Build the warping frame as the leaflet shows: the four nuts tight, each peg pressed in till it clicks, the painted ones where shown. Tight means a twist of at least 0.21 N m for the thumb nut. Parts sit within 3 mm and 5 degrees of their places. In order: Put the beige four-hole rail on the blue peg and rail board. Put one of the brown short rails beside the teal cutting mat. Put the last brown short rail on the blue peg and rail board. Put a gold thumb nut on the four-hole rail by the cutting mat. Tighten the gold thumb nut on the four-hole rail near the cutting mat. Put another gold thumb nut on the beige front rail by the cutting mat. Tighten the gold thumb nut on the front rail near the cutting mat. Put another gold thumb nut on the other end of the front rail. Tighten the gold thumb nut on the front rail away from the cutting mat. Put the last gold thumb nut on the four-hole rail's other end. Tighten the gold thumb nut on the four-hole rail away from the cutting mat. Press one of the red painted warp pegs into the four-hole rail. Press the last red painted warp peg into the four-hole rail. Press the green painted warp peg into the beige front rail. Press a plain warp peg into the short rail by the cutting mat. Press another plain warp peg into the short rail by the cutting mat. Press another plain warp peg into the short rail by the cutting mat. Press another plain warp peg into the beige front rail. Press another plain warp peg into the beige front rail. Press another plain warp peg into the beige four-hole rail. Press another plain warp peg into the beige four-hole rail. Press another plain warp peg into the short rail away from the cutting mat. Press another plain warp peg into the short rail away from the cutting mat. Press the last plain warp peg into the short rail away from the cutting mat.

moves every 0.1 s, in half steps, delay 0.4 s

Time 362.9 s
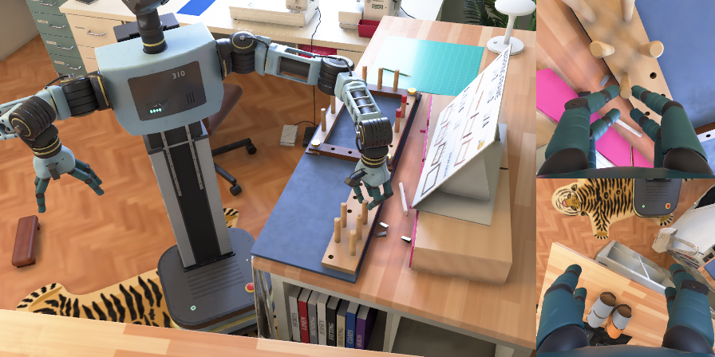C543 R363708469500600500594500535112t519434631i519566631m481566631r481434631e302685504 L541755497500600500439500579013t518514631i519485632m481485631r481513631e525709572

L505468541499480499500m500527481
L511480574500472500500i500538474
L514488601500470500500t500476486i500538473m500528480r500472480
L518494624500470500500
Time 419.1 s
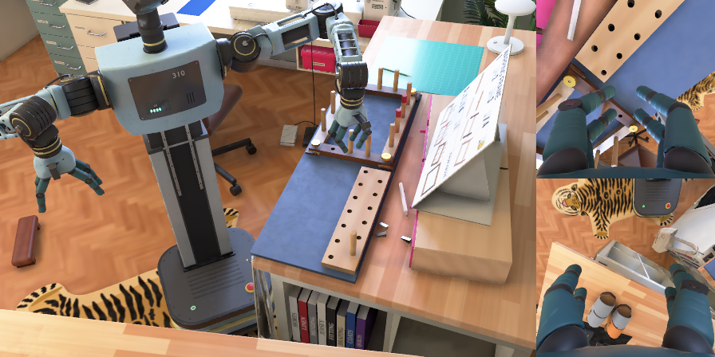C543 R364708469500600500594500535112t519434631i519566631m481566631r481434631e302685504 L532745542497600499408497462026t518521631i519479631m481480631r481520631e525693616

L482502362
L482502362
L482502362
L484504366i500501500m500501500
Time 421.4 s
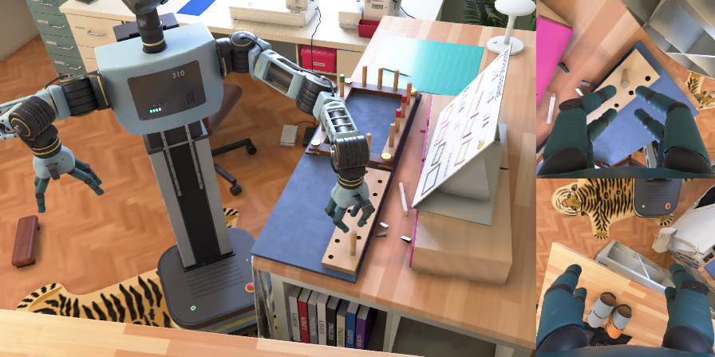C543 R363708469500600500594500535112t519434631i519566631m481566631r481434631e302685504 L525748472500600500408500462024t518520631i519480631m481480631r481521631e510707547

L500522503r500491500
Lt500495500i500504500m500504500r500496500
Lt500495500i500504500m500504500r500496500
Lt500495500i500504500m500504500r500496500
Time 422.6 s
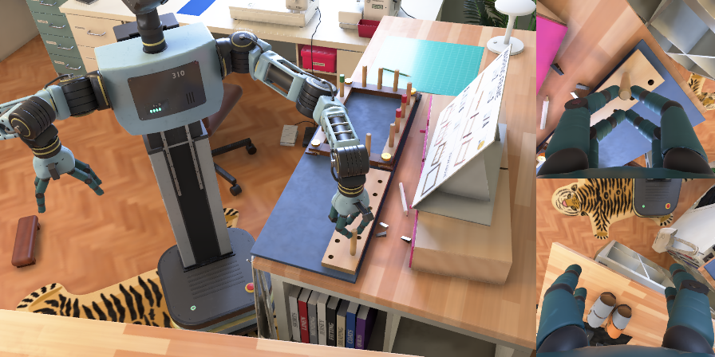C543 R363708469500600500594500535112t519434631i519566631m481566631r481434631e302685504 L525753472500600500408500461009t519512630i519486631m481494628r481505628e510710547

L494496651
L493500653
L492502651
L492502651503500500500
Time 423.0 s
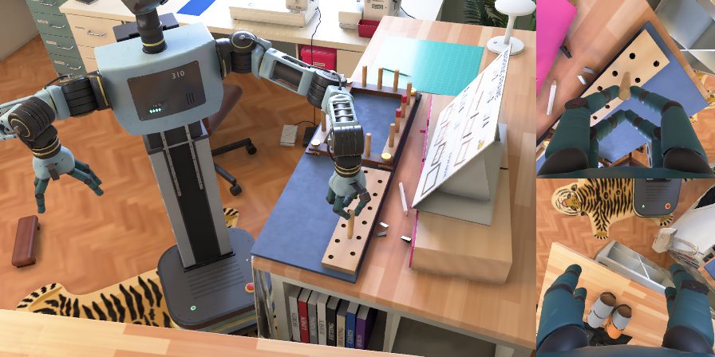C543 R363708469500600500594500535112t519434631i519566631m481566631r481434631e302685505 L525748485501600499408501461009t519511630i519486631m481495627r481504627e518711558

L492502651
L492500651504500499500
L492502651m500530477r500470477
L490502650
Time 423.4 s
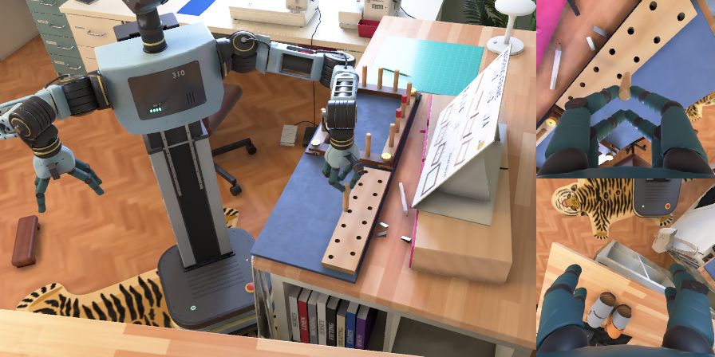C543 R363708469500600500594500535112t519434631i519566631m481566631r481434631e302685504 L524747509502600499408502461008t519511629i519486631m481495627r481504627e527711581

L490502650
L490502650504500502500e427396634
L490502650
L490502647
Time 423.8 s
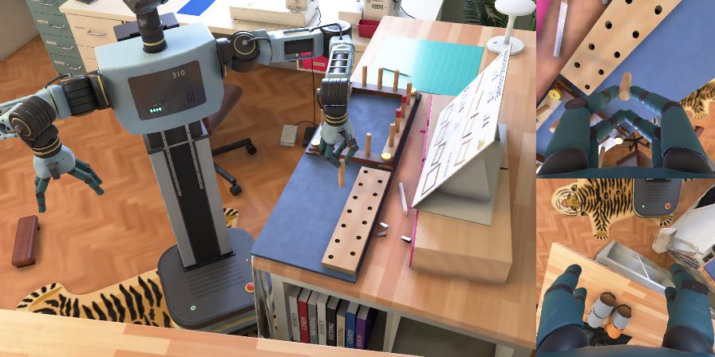C543 R364708469500600500594500535112t519434631i519566631m481566631r481434631e302685504 L523747532504600500408503461008t519511629i519486631m481495627r481504627e528701606

L492502634501498501500
L493502617
L494502592
L496502566501500499500
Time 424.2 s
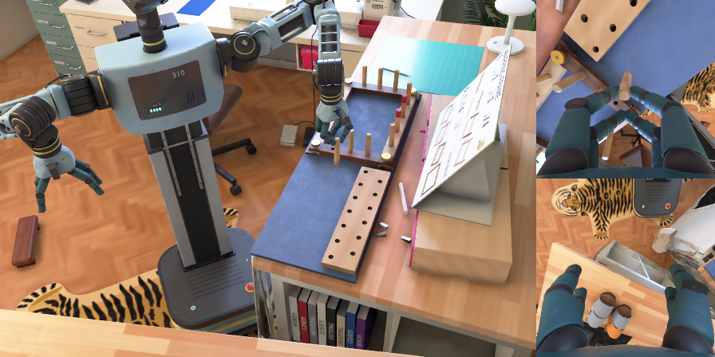C543 R363708469500600500594500535112t519434631i519566631m481566631r481434631e302685504 L522747556504600501408504462008t519511629i519486631m481495627r481504627e518684628

hold
hold
Lt500475486i501540470
L500504506501500501500
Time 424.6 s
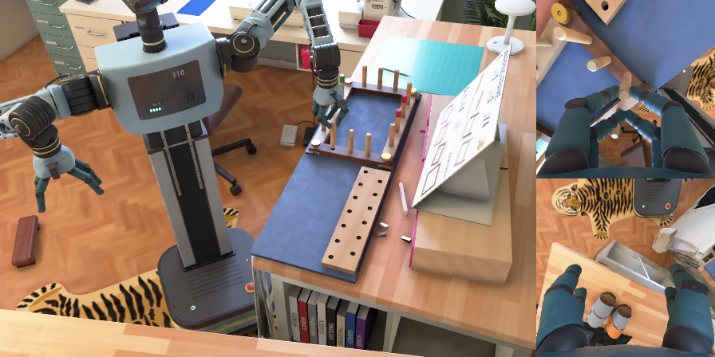C543 R363708469500600500594500535112t519434631i519566631m481566631r481434631e302685504 L521747574504600501408504461008t519511629i519486631m481495627r481504627e501674643

hold
L500502503
L499502501
hold
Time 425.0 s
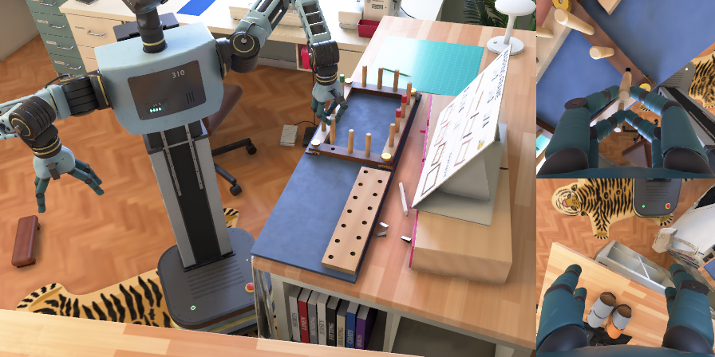C543 R363708469500600500594500535112t519434631i519566631m481566631r481434631e302685504 L521747577505600502408505462008t519511629i519486631m481495627r481504627e496673646

hold
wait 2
L500504500
L501508499i501541469
L502512496
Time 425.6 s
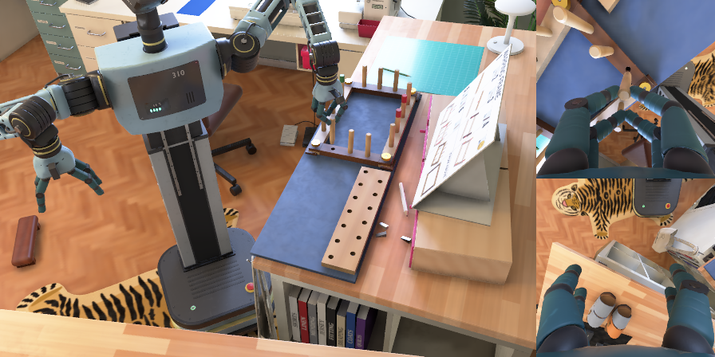C543 R363708469500600500594500535112t519434631i519566631m481566631r481434631e302685504 L521747577504600502408504462008t519511629i519486631m481495627r481504627e496673646

L502514493
L502514493
L502514496
L500514500
L499514501
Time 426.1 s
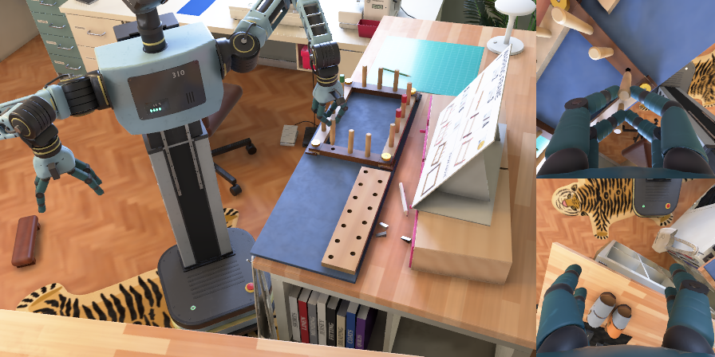C543 R363708469500600500594500535112t519434631i519566631m481566631r481434631e302685504 L521748577504600502408504462008t519511630i519486631m481495627r481504627e497673646

L499516501
L499516501
L499516501
L499516501
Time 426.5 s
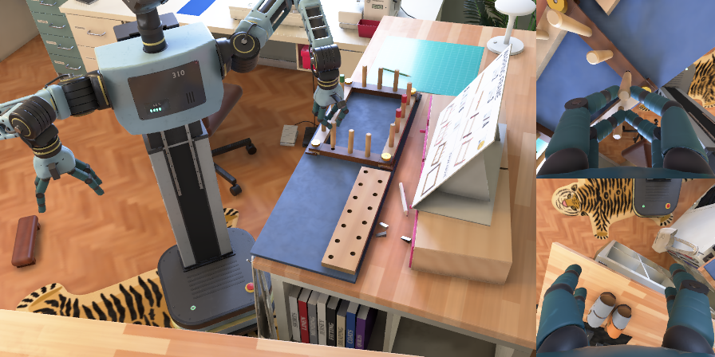C543 R363708469500600500594500535112t519434631i519566631m481566631r481434631e302685504 L521750576504600502408504461008t519511630i519486631m481495627r481504627e499673644

Lt499475487i501541469
Li501541469
Li501541469
Li501540470m500530478r500471478
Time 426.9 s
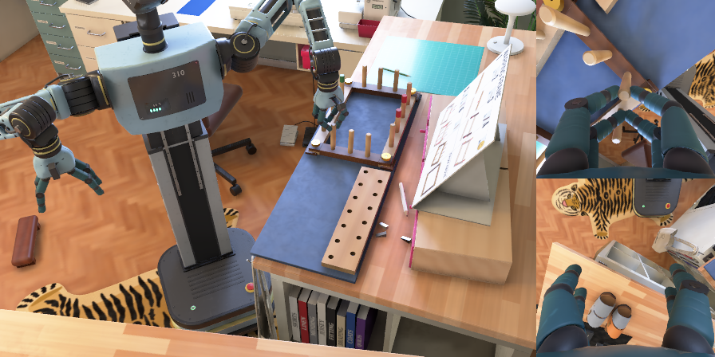C543 R363708469500600500594500535112t519434631i519566631m481566631r481434631e302685504 L521752576504600502408504462008t519511629i519486631m481495627r481504627e500673644

Lt500476487i501540470m500529478
Li501539471m500529479r500472479
Li501539471
L499514501501500499500i501539471
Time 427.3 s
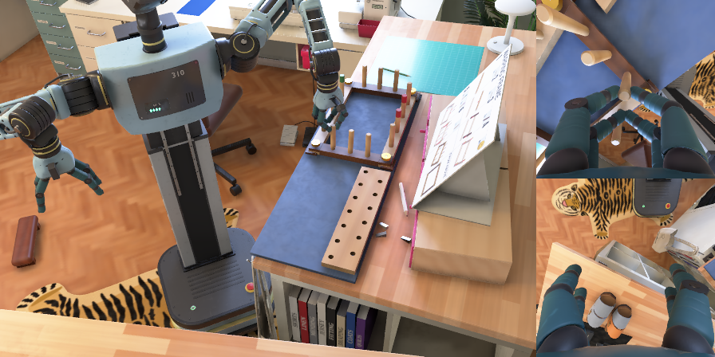C543 R363708469500600500594500535112t519434631i519566631m481566631r481434631e302685504 L521753576504600502408504462008t518511630i519487630m481495627r481504627e500673644

L497522500502500496500
L497528500
L499530501503500497500
L499528501i501539470m500529478r500471478
L501522501i501540470
Lt501473484i500540472m500530477r500470477
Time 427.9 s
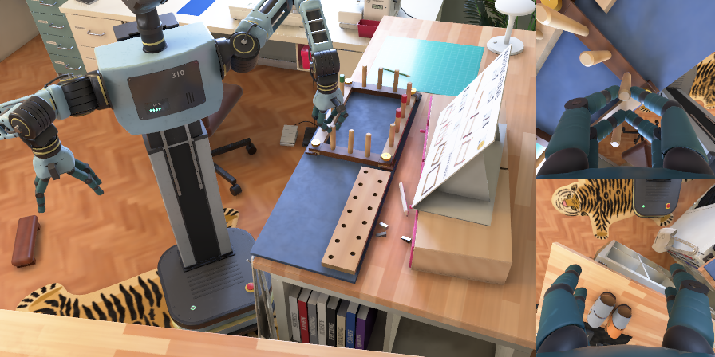C543 R363708469500600500594500535112t519434631i519566631m481566631r481434631e302685504 L521754575505600502408505462008t518511630i519487630m481495627r481504627e500673643

Lt501473483i500541470m500532475r500469475
Lt501472483
Lt500472483i500543468m500533473r500468473
Lt500475485i500540472m500531476r500470476
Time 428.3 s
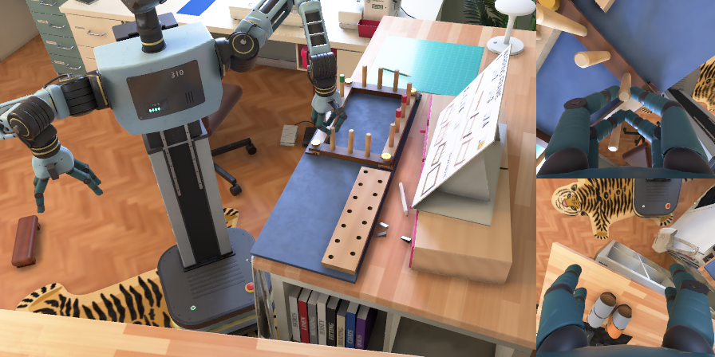C543 R363708469500600500594500535112t519434631i519566631m481566631r481434631e302685504 L520755575507600502408507462008t518511629i519487630m481495627r481504627e501673642

L503512503t500488494i500521490m500515491r500485491
L503506503t500501500i500499500m500499500r500501500
L503500503t500503500i500498500m500497500r500503500
L501496501t500505500i500496500m500496500r500504500e494506508
L500480503t500507501i500495500m500492501r500509501
L499462501t500507502i500496500m500492502r500509502
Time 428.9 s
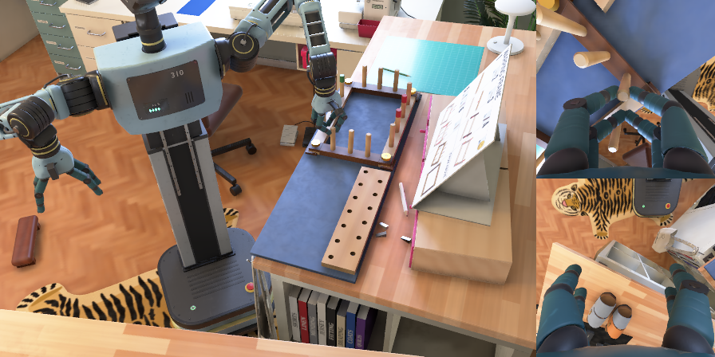C543 R363708469500600500594500535112t519434631i519566631m481566631r481434631e302685504 L520755575507600502408507462009t518510629i519485630m481495627r481504627e501673642

L497436503t500511502i500492501m500485503r500515503
L499412501t500504501i500498500m500491502r500509502
L499388501t500512500i500489500m500484501r500516501
L499374501t500503500i500498500m500495501r500505501
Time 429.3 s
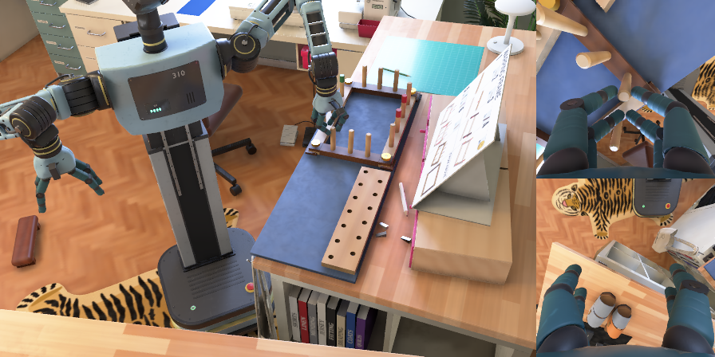C543 R364708469500600500594500535112t519434631i519566631m481566631r481434631e302685504 L521754575506600503408507462018t518516629i519481630m481490628r481509628e501674643

L498376504t500512500i500488500m500486500r500514500
L498390504t500502500i500497500m500496500r500504500
L498418504497500506500t500508500i500491500m500490500r500510500
L500446503494500511500i500494500m500494500
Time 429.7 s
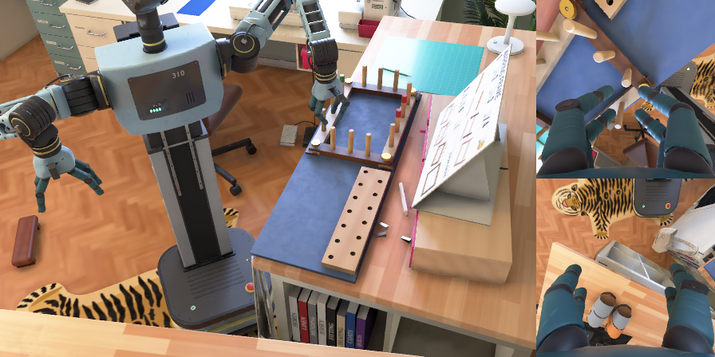C543 R363708469500600500594500535112t519434631i519566631m481566631r481434631e302685504 L521741575506600503408507462034t518525631i519475631m481477631r481523631e497673646

L500472503492500512500
hold
hold
L499500501
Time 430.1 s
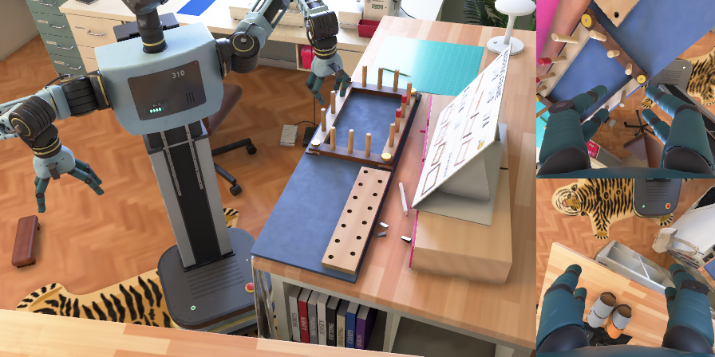C543 R363708469500600500594500535112t519434631i519566631m481566631r481434631e302685504 L521723575506600503408507462050t518533631i519468631m481467631r481533631e495673647

hold
hold
hold
hold
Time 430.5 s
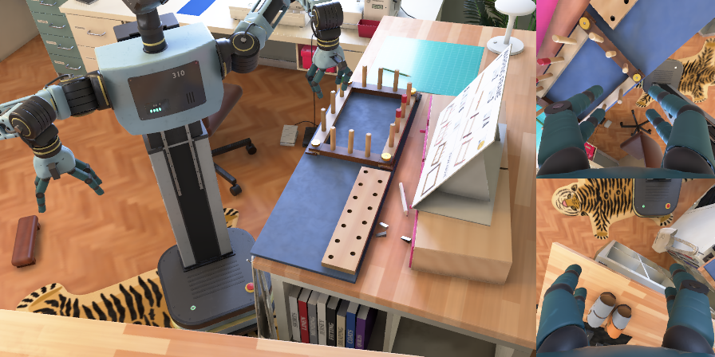C543 R364708469500600500594500535112t519434631i519566631m481566631r481434631e302685504 L521719575501600499408500462059t518537631i519463631m481462631r481538631e495674647

hold
hold
hold
hold
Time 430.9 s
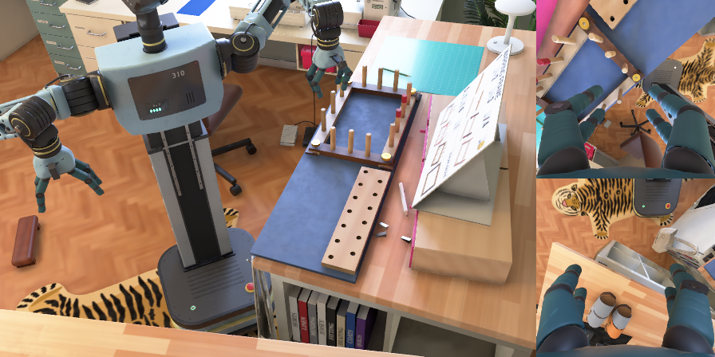C543 R363708469500600500594500535112t519434631i519566631m481566631r481434631e302685504 L521719575501600499408500462059t518537631i519463631m481462631r481538631e495674647

hold
hold
hold
hold
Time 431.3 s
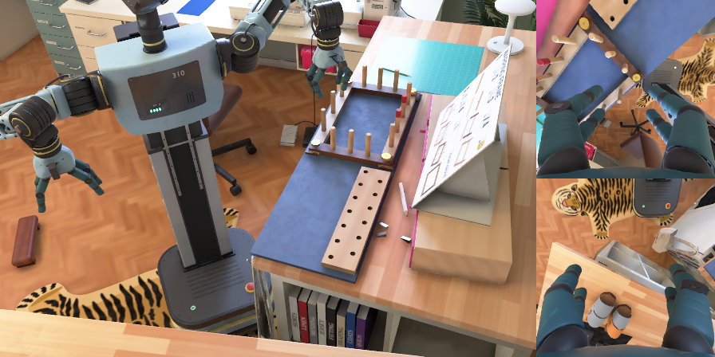C543 R363708469500600500594500535112t519434631i519566631m481566631r481434631e302685504 L521719575501600499408500462059t518537631i519463631m481462631r481538631e495674647

hold
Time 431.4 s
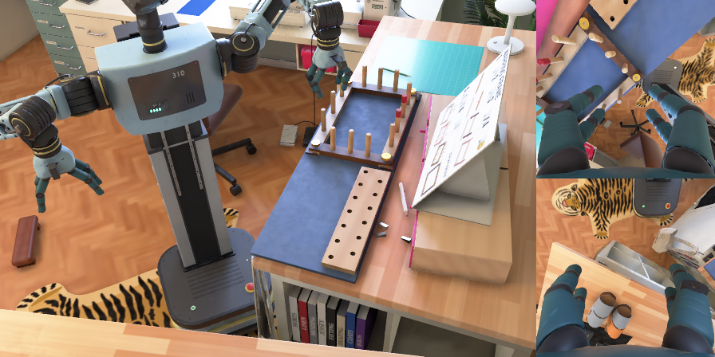C543 R363708469500600500594500535112t519434631i519566631m481566631r481434631e302685504 L521719575501600499408500462059t518537631i519463631m481462631r481538631e495674647

hold
hold
hold
hold
hold
hold
hold
hold
hold
L500502503
done
